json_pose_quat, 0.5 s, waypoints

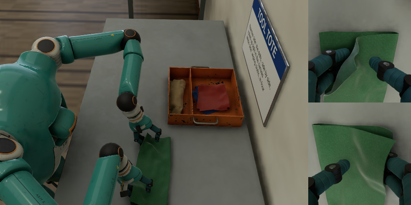R 436 -163 32, 37 -1 -93, -93 1 -37, 27, tips 0 -22 145, 12 21 146, -12 21 146. L 462 63 33, 37 -1 -93, 93 -2 37, 27, tips 0 22 145, 12 -21 146, -12 -22 147. Base. Camera 500 -693 1022, -2 70 -71, 100 3 0
{"right": {"position": [0.436, -0.163, 0.032], "rotation": [0.130, -0.692, 0.697, -0.136], "gripper": 0.027, "thumb": [0.000, -0.022, 0.145], "index": [0.012, 0.021, 0.146], "middle": [-0.012, 0.021, 0.146]}, "left": {"position": [0.462, 0.063, 0.033], "rotation": [0.137, 0.701, 0.687, 0.130], "gripper": 0.027, "thumb": [0.000, 0.022, 0.145], "index": [0.012, -0.021, 0.146], "middle": [-0.012, -0.022, 0.147]}, "base": [0.000, 0.000, 0.000]}

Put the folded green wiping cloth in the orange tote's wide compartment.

{"right": {"position": [0.382, -0.165, 0.052], "rotation": [0.037, -0.704, 0.708, -0.043], "gripper": 0.026, "index": [0.012, 0.022, 0.146], "middle": [-0.012, 0.022, 0.146]}, "left": {"position": [0.408, 0.062, 0.052], "rotation": [0.042, 0.712, 0.700, 0.037], "gripper": 0.026, "middle": [-0.012, -0.021, 0.147]}}
